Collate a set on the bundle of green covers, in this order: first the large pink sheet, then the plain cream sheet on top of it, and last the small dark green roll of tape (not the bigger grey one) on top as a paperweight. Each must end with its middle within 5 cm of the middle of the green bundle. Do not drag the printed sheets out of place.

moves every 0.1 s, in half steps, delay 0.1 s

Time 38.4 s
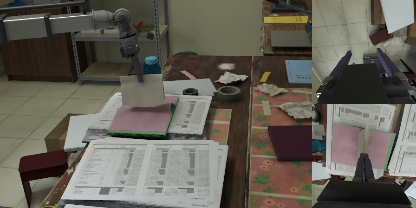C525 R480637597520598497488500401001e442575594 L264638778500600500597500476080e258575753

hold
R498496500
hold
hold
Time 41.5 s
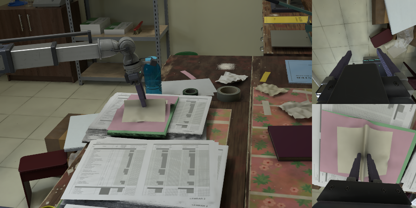C525 R481664599520598498489500401022e443602597 L264665778500600500597500476080e258602753

hold
hold
hold
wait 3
R498492500 L498494498
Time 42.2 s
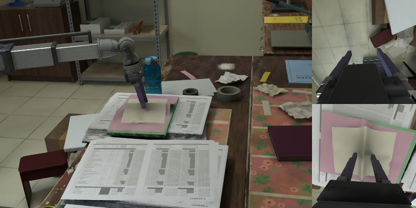C525 R481664599520598498489500401043e443602597 L264665778500600500597500476080e258602753

R498480500e500482502 L498482498e500482500
R498462500e500468502 L498464500e500468500
R498448500e498456502 L498450500e500456500
R500442500e496452501 L498444500e500452500
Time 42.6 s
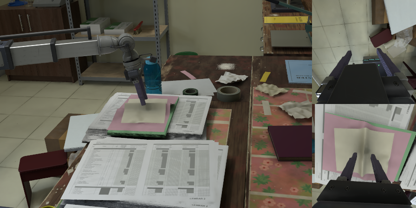C525 R480659599520598498489500401043e443599597 L264660777500600500597500476080e258599753

R500444500e498454500 L498446500e500454500
R498452500e502454500 L500454500e500454500
R498468500e502472500 L500470500e500472500
hold
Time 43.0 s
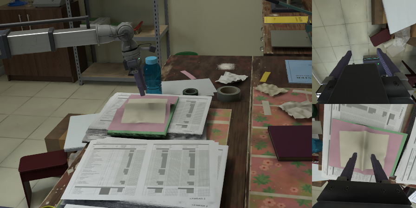C525 R481650599520598498489500401043e443589597 L264651777500600500597500476080e258589753

L498500500
hold
hold
R498498500500500500504
R503498506502508500500
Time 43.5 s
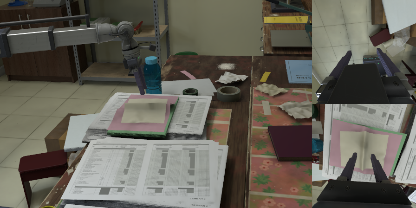C525 R481649599520598498489500401043e443588597 L264650778500600500597500476080e258588753

R510498515506518501500
R518498523511526502500
R523498527514532502500
R525498528514536502500
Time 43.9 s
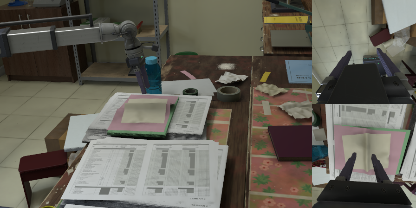C525 R483650603519598501475505403047e446588599 L264650778500600500597500476080e258588753

R523496529514536502500
R523496531514536502500
R523496531514536502500
R525496530514534502500
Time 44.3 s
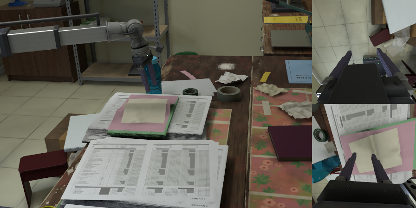C525 R489649609518598506451514414047e452588601 L264650778500600500597500476080e258588753

R525496530514534502500
R523494529514536502500
R523494531514536502500
R525494530514536502500
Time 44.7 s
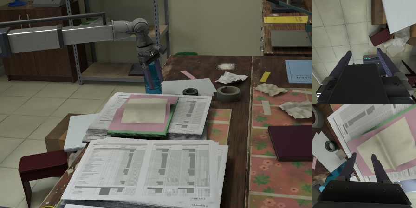C525 R494649615519598511431522431047e457588604 L264650778500600500597500476080e258588753

R525494530514534502500
R525494528514536502500
R525492528514536502500
R525492528514536502500
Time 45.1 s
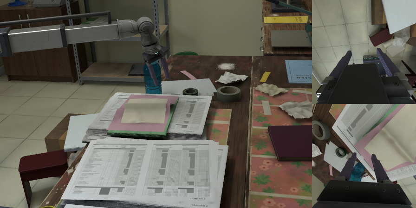C525 R500648621521596516415526454047e461588606 L264650778500600500597500476080e258588753

R525492528514534502500
R525492528514534502500
R525492530514536502500
R525490530514536502500
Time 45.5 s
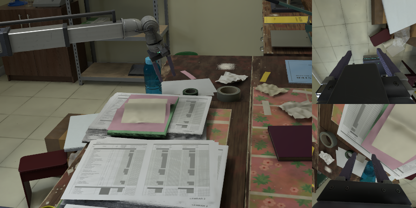C525 R506647627524595520406528480047e465588609 L264650778500600500597500476080e258588753

R525490528514534502500
R525490528514534502500
R527490528514536502500
R525490528514536502500
